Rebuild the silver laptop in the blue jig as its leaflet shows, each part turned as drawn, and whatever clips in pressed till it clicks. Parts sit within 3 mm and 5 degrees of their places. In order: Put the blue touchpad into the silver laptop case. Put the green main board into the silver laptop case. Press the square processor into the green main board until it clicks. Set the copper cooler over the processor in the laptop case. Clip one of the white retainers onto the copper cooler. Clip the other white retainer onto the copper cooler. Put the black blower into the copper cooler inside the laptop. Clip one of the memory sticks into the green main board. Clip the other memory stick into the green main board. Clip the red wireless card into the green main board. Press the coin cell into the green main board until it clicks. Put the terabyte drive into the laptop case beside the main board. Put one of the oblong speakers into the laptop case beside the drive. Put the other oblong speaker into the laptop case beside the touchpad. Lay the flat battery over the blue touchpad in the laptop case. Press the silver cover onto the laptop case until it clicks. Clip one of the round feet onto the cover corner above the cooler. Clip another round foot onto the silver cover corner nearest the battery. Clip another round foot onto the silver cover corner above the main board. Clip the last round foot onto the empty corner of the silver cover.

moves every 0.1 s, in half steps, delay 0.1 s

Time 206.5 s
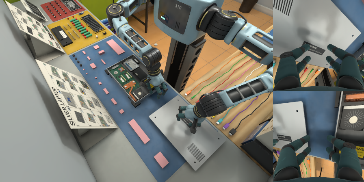C556 R527672356518596477443530577041t519471631i519529632m481529631r481471631e474608433 L560672316486597519411480541044t519530631i519470631m481470631r481530631e633601340

R507506488 L589496367498554515500
L585496369497552517500
L575502384498546515500
L563508405497538512500
L541512439496526507500
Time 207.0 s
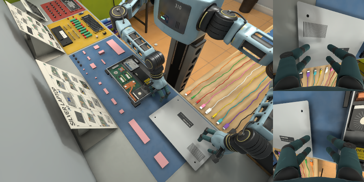C556 R529674353518595476443530577041t519471631i519529632m481529631r481471631e478609430 L578672288482595525436469570044t519530631i519470631m481470631r481530631e630600337

L521512466495514504500
hold
L502502497
hold
hold
L501498503
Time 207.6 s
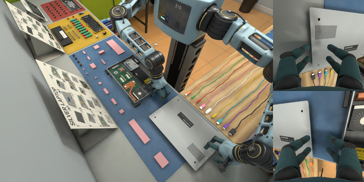C556 R529673353518595475443531577041t519471631i519529632m481529631r481471631e478609430 L582674282481595525443469576044t519530631i519470631m481470631r481530631e625599334

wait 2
R500498504 L500496504
L498496506
R500498504
L500496504
hold
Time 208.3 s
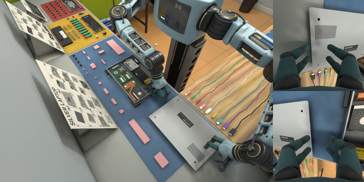C556 R529673353518595475443531577041t519471631i519529632m481529631r481471631e478609430 L582674282481595525443469576044t519530631i519470631m481470631r481530631e625599334

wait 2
R500500504 L501504503t500499500i500501500m500501500
R498504506 L498512503
R500508504 L498522503
R500512504 L500528504
R501516503 L501530503
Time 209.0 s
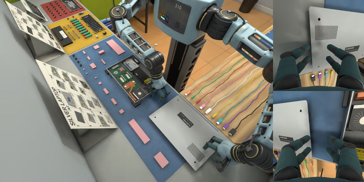C556 R529674353518595475443531577041t519471631i519529632m481529631r481471631e478609431 L581677282481595525443469576042t519529631i519471631m481471631r481530631e625599334

R501520503 L501526506
R501522503 L498518506
R500522504 L495510511
R501518503 L490504515
R501514503 L487500520
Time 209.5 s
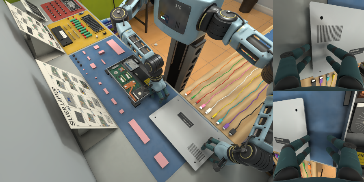C556 R529679353518595476443530577041t519471631i519529632m481529631r481471631e479611431 L581682283481595525443469576042t519529631i519471631m481471631r481530631e623600333

R501510503 L484498525
R501508503 L481498530
R498506503 L477498533
L475498536
L476498537
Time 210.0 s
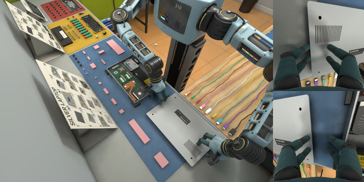C556 R529681353518595476443531577041t519471631i519529632m481529631r481471631e479613430 L577682288482595525443469576042t519529631i519471631m481471631r481530631e626600334

L479498534
L483498527
L487498520
L491498514
L496498510
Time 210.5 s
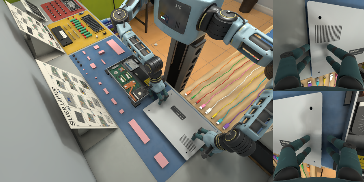C556 R529682353518595476443531577041t519471631i519529632m481529631r481471631e479613431 L573682294482595525443469576042t519529631i519471631m481471631r481530631e628600335

hold
hold
hold
R505498496
R509498489
R512498489 L497498505
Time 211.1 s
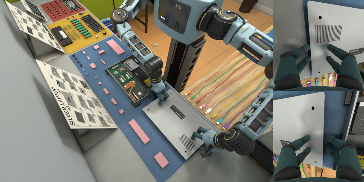C556 R529682353518595475443531577041t519471631i519529632m481529631r481471631e479613430 L572682294481595525443469576042t519529631i519471631m481471631r481530631e628600336

R509500489 L495498508
R507498493 L494498510
R506498494i500499499 L495496511
R505494496 L496494510
R503488499m500496499 L497488508i500504500m500504500
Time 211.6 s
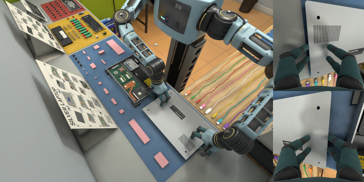C556 R531681350518595476443530577044t519471631i519532632m481532631r481471631e482613429 L572682295482595525443469576045t519529631i519468631m481468631r481530631e628600336

R501474503i500495499 L495474508i500505500
R496462510i500494499m500494499 L490462515i500506500m500506499
R482460529i500493499m500493499 L477458533i500507499m500507499
R465466549m500492499 L462466552i500508499m500508499
R448478571i500492499m500491499 L443478575i500509499m500509499
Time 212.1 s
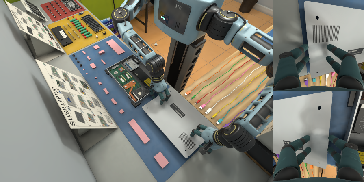C556 R530676352518595476443530577046t519471631i519533631m481533631r481471631e480610430 L570677297481595524443469576046t519529631i519467632m481467632r481530631e630600337

R435488587498498499500i500491499m500491499 L431488591i500510499m500510499
R428494594i500491499m500490499 L424494601m500510498
R426496598i500490499 L422496605i500510498m500510498
R426498598m500490499 L423496607i500510498m500510498
R428498599i500490499m500489499 L421498606i500511498m500510498
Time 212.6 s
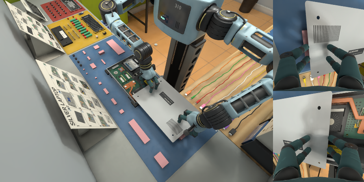C556 R515674370518595475443531576044t519471631i519532631m481532631r481471631e462607446 L556674314482595524443470576044t519529631i519468632m481469631r481530631e630599337

R428498599i500489498 L421498606m500511498
R426498598m500489498 L420498608e449494468
R426498598i500489498m500489498 L422498609i500511498
R426498598i500489498m500488498 L422498609m500511498
R428498599i500488498 L422498609
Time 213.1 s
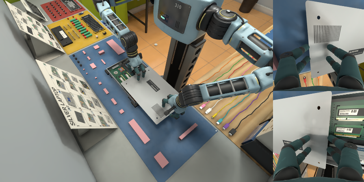C556 R498674391518595475443531576043t519471631i519531631m481531631r481471631e451605470 L539674336482595524443470576044t519529631i519469631m481469631r481530631e622599332

R426498598 L420498608i500512498m500512498
R427498596 L421498606
R428500594i500488498m500488497 L424498606m500512498
R440504583 L433502595503502502500i500512498m500512498
R452506569 L445506579i500512498m500512498
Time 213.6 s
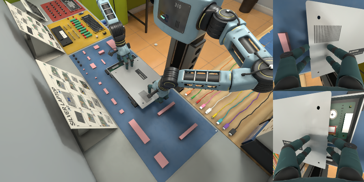C556 R481674413518595475443531576043t519471631i519530631m481530631r481471631e450603498 L523674357482596524443470576043t519529631i519470631m481470631r481530631e603599325

R471508543e514498542 L461508554e426470493
R486508522i500488498m500488498e506494520 L477508533i500513498m500512498
hold
L496502510m500513498
hold
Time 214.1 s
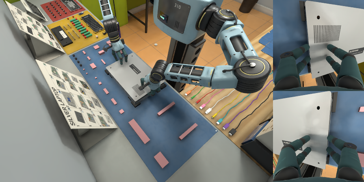C556 R474676423518595476443530576042t519471631i519530631m481530631r481471631e453602509 L515676367482595525443470577043t519529631i519470631m481470631r481530631e590596324

R507498497498502499500i500487498 Li500513497
Rm500487498
hold
Li500513497
hold
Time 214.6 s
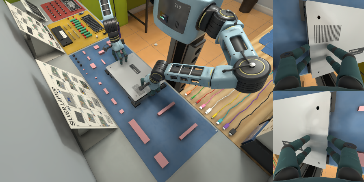C556 R473676424518595476444530577042t519471631i519529631m481530631r481471631e453601509 L515676368482595525443470577042t519529631i519471631m481471631r481530631e590596324

R509500494 L497500505
Ri500487497 L498502503
R509502494m500486497 L498504503
R509504494 L498506503
R509508494 L498508506i500513498m500512497
R508510495 L498510506
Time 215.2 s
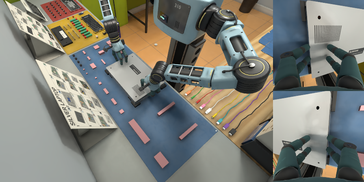C556 R474677423518595476444530577042t519471631i519529631m481529631r481471631e453602509 L515677367482595525443469577042t519529631i519471631m481471631r481530631e590597324

R506512494 L497512508501502503500
R506510494 L497510508
L497508508
hold
hold
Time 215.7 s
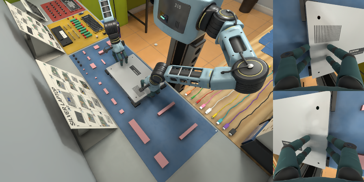C556 R474679423518595476444530577041t519471631i519529631m481529631r481471631e452603508 L515679367482595524444470577042t519529631i519471631m481471631r481530631e590597324

hold
R506500499 L501500503i500513497
R502500504m500487498 L503498499
R498500506 L505498496m500511498
R497500508m500489498 L506500494
R498502506i500492498m500491498 L508504495i500509498m500507499
R500506504i500494499m500494499 L507508497i500506499
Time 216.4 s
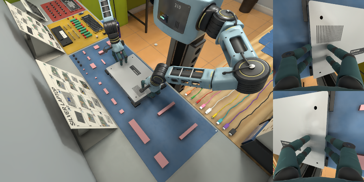C556 R473679424518595475444531577036t519471631i519524630m481524631r481471631e453603510 L516679366482595525444469577037t519529631i519476630m481476630r481530631e591598324

R501512503i500497500m500496499 L503512499i500504500m500502500
R502516501i500499500m500499500 L502514501i500501500m500500501
R503516499i500502501m500501500 L502516501i500499500m500498501
R503516499i500503501m500503500 L502516501i500498501m500497501
R503518499i500504501m500504500 L502518501i500497501m500496500r500499500
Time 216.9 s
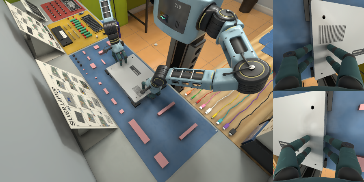C556 R473681425518595475444531576034t519471631i519521630m481521630r481471631e453603510 L516681365481595525444468577034t519529631i519479630m481478630r481530631e592598324

R503518499t500499501i500505501m500504501 L502518501499500497500i500496501m500494500
Ri500505501m500505501 L500516500i500495500
R503516499i500504500m500505501 Li500495500
Ri500503500r500500501 Lm500498500
Lt500499501r500498501
